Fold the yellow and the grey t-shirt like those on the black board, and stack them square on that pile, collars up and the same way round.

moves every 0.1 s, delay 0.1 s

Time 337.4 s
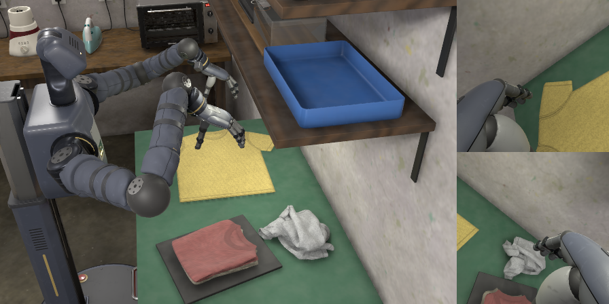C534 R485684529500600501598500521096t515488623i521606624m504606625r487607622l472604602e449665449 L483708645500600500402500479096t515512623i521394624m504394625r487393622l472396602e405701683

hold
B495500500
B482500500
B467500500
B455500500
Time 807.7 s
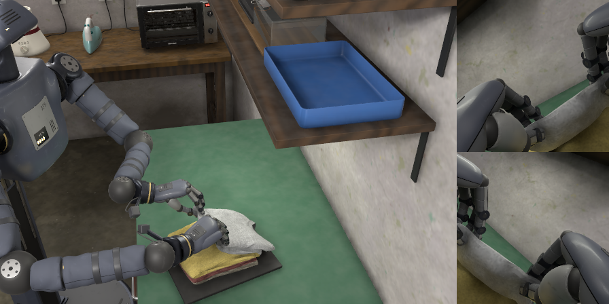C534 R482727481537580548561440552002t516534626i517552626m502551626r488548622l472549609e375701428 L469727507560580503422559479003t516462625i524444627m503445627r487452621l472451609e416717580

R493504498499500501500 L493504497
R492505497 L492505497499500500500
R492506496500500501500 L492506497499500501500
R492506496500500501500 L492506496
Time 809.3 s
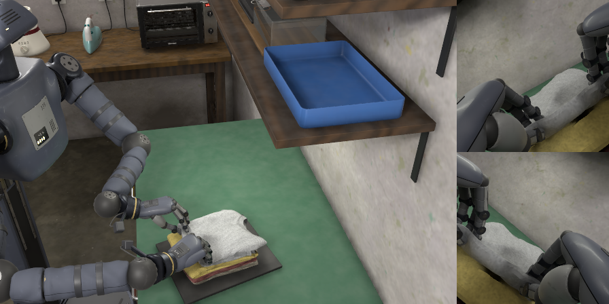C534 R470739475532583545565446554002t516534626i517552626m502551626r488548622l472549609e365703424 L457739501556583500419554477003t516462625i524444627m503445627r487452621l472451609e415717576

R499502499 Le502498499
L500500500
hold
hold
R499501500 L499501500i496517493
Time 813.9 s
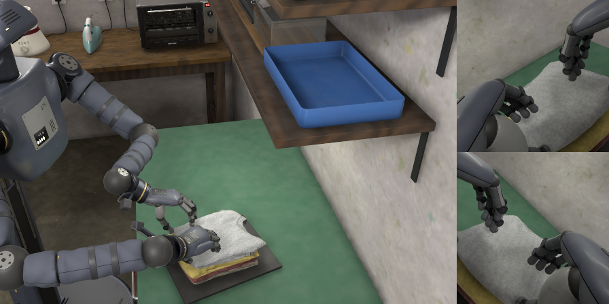C534 R470735475508594533568471567047t515516624i521577625m504578626r488578621l472580609e375691423 L456735500532594488406529481047t515484624i521422626m504422625r487422621l472420609e422711581

R500510500498500502500 L499510500499501503500
R500510500499499502500 L499510500499500503500e500501502
R499509500499500502500 L500509500
R500508500499500502500 L501508500499500501500
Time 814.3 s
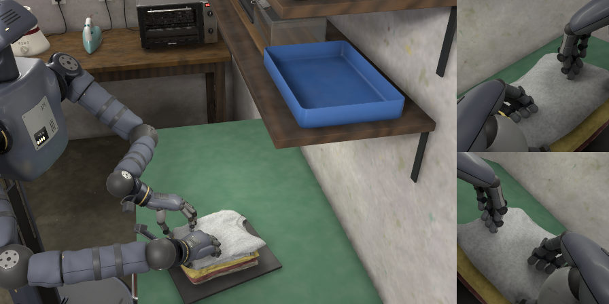C534 R470740475504595531569475568047t515516624i521577625m504578626r488578621l472580609e377692424 L456740500527595487405525481047t515484624i521422626m504422625r487422621l472420609e421713582

R500506500 L500506500499500501500
R500504501 L500504501
hold
R500501500 L500501500
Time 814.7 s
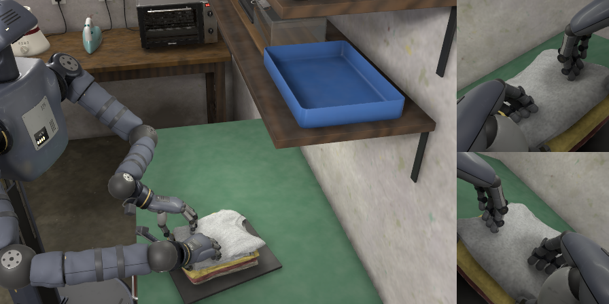C534 R470742475503595530569476568047t515516624i521577625m504578626r488578621l472580609e377693425 L456742500526595486405524481047t515484624i521422626m504422625r487422621l472420609e420714583

hold
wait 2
R499500500t500506500i500495500m500495500r500495500l500496500 L499500500t500494500i500505500m500505500r500505500l500505500
R498500499 L498500499
R497500498i500495500m500495500l500496500 L496500499i500505500m500505500r500505500l500505500
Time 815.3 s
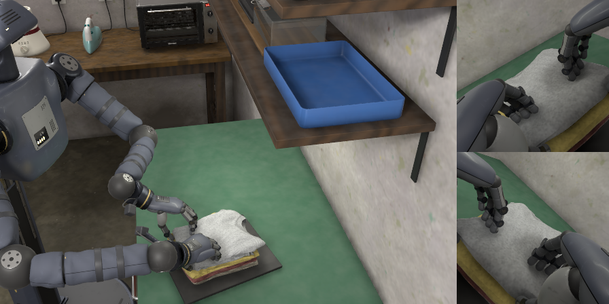C534 R469742475503595530569476568042t515518624i521575625m504576626r488576621l472578609e377693425 L456742500527595486405524481042t515481624i521425626m504424625r487424621l472423609e420714583

R496499498t501511498i500495499m500497499r500494500l500494500 L496499498t501494499i500504499m500502499r500506500l500506500
R496499498t502522494i500489497m500494498r500494500l500494500 L496499498t501482496i500509498m500505499r500506500
R496500498t502525493i500487497m500492498r500494500l500494500 L496500498t502475493i500513497m500507498l500504500
R496500498t501514497i500492499m500494499r500496500l500496500 L496500498t501484495i500509498m500505499r500504500l500503500
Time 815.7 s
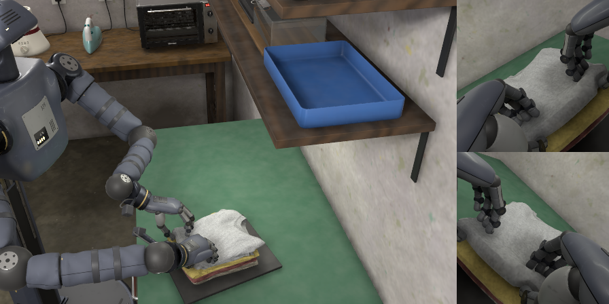C534 R468742474503595530569476568018t516535621i521566624m504570624r488569621l472571609e376693424 L454742500527595486405524481022t516468622i521433624m504429624r487431622l472429609e420714582

R496500498t500501501i500497500r500495500l500495500 L496499498t500497500i500503500m500503500r500504500l500504500
R496500498t499495503i500499501m500498501r500495500l500495500 L496499498t499505503r500505500l500505500
R496500499t499494503i500500501r500495500l500496500 L496500498t499507503i500499501
R497500499t499494502r500496500l500497500 Lt500506502r500503500l501503500
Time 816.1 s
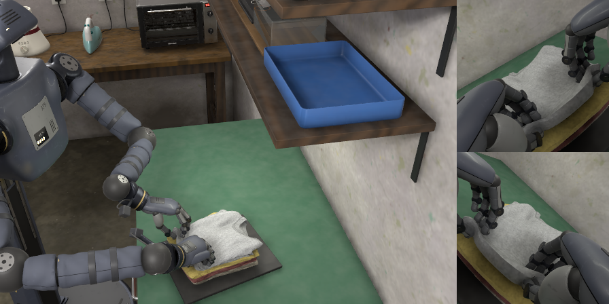C534 R466742473503595530569476568011t516538622i521563624m504566625r488564621l472565609e374693423 L453742499527595486405524481011t516462622i521438624m504433624r487436622l472434609e419714581

Rm500498500r500496500l500497500 L498500500i500499501m500501501r500503500l501503500
R499500500t500497501m500498500l501497500 L499500500t500504501
Rt500498501 Li500499501
Rt500498501 Lr500501500
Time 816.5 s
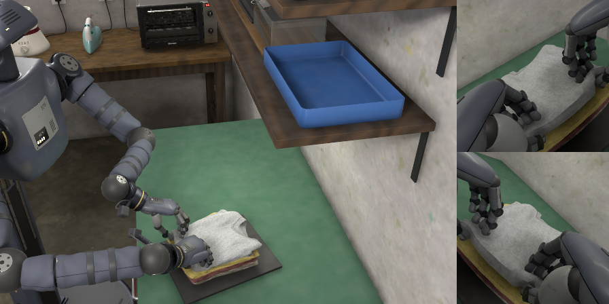C534 R466742473503595530569476568016t515533624i521563625m504565625r488560622l472562609e373693423 L452742498527595486405524481017t516467623i521437625m504434625r487439622l473437609e419715580

Rr500499500l500499500 Lt500502501
Rm500499500 Lm500501500r500501500l500501500
R499500500r500498500
R498500499e499496498 L498500499i500501500r500501500
R497500498 L497500498m500501500
R496500498 L495500498r500501500l500501500
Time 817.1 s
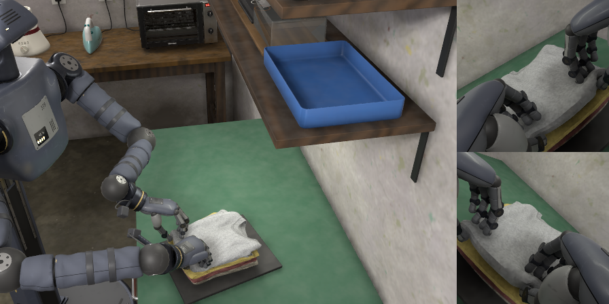C534 R465742472503595530569476568017t515531624i521563625m504564625r488559622l473561609e373692422 L452742498527595486405524481020t515470624i521436625m504434625r487440622l473438609e419714580

R495501498 L495500498
R495500497 L495500497
R495500497 L495500497t500508500i500492500m500494500r500488500l500488500
R495500498 L495500498
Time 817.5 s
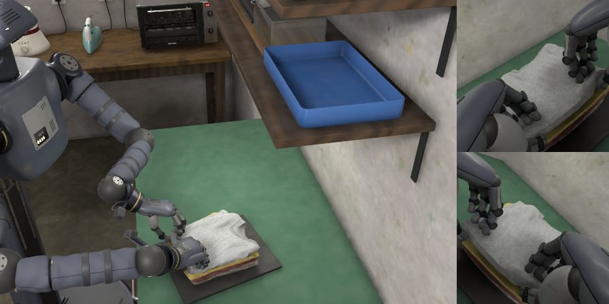C534 R463742471503595530569476568017t515531624i521563625m504564625r488558622l473561609e371692421 L450742497527595486405524481019t515470624i521436625m504435625r487441622l473439609e418715579

R495500498t500499500 L495500498r500491500l500489500
R496500498 L496500498m500498500r500496500
R497500498 L497501499
R497500499 L498501499
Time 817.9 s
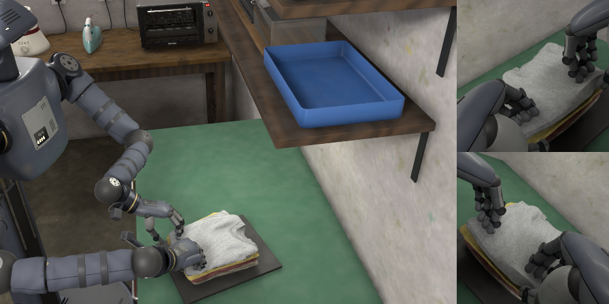C534 R461742470503595530569476568018t515531624i521563625m504564625r488558622l473561609e369692420 L448742496527595486405524481034t515478624i521429625m504429625r487429622l473426610e417715578

hold
L499499500
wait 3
L499501500
L499502499
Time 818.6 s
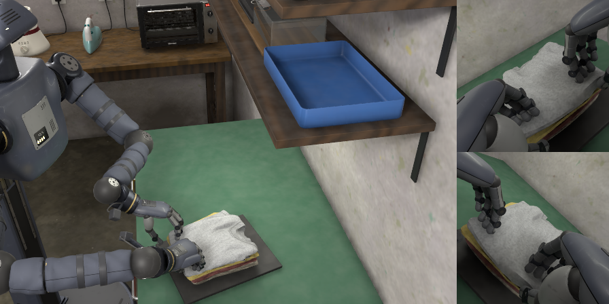C534 R461742470503595530569476568018t515530624i521563625m504564625r488558622l473561609e369692420 L447742496527595486405524481034t515478624i521429625m504428626r487428622l473426610e417715578

L498501499
L496500498
L496500498e503497498
L496500498e506494498
